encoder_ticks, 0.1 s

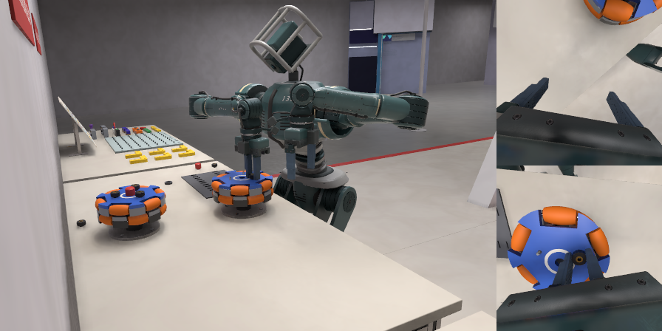R joints 96 -10 -88 79 96 -92 87, 372 144 121, -1 0 -100, -4 100 0, 24. L joints 114 77 -97 119 -77 101 -31, 361 339 173, 0 -1 -100, -96 -27 0, 110. Torso joints 355. Base. Camera 1181 1083 480, -62 -74 -26, -76 65 -4
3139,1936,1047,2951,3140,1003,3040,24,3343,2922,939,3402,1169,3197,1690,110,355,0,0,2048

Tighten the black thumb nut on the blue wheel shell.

3140,1938,1045,2955,3139,1006,3365,0,3343,2922,939,3402,1169,3197,1690,110,355,0,0,2048
